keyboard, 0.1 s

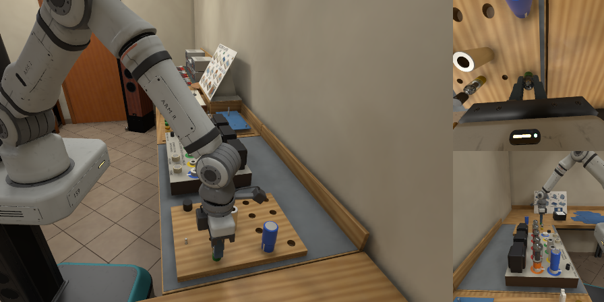R -7 477 406, 0 100 0, 24 0 -97, 19. Base. Camera 532, 1 48 88, 100 -3 0

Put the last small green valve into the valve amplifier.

> r6 x19
